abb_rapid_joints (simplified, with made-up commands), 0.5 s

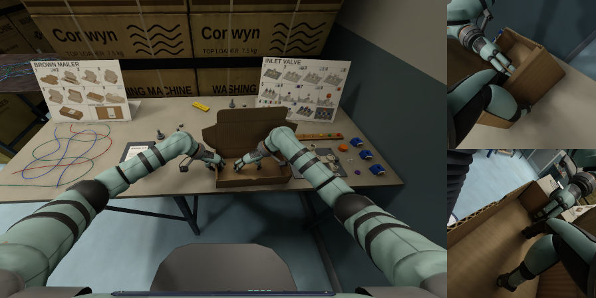R joints 36 25 -30 77 100 -94 -38, 456 -104 893, 2 2 -100, -9 100 2, 81, tips 14 -6 102, 18 89 104, 3 90 105. L joints 43 30 -50 82 97 -67 -28, 451 33 900, 2 -7 -100, -8 99 -8, 8, tips 14 -34 101, 18 -54 104, 3 -55 104. Torso joints 356. Base. Head 0 49. Camera 82 -1 1482, 64 0 -77, 0 -100 0
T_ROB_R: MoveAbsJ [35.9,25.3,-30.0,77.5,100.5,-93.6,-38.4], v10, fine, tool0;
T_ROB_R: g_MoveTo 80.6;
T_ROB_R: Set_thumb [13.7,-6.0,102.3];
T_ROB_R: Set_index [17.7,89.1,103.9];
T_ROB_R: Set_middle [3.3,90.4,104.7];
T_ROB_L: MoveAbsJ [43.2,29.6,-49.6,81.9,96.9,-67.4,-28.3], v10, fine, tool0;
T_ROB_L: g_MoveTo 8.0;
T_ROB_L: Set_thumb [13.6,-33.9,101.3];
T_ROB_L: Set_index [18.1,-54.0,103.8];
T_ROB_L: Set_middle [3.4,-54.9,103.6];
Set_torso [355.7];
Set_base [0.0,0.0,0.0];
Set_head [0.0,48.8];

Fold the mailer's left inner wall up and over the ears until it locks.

T_ROB_R: MoveAbsJ [36.0,24.7,-30.8,75.9,99.1,-93.4,-38.6], v20, fine, tool0;
T_ROB_R: Set_thumb [15.6,-6.3,102.4];
T_ROB_R: Set_index [17.7,89.9,104.3];
T_ROB_R: Set_middle [3.3,88.4,106.7];
T_ROB_L: MoveAbsJ [45.2,28.8,-52.0,80.7,94.5,-69.2,-24.5], v20, fine, tool0;
T_ROB_L: g_MoveTo 0.3;
T_ROB_L: Set_thumb [14.6,-48.4,95.6];
T_ROB_L: Set_index [17.2,-38.2,99.3];
T_ROB_L: Set_middle [3.3,-47.9,102.3];
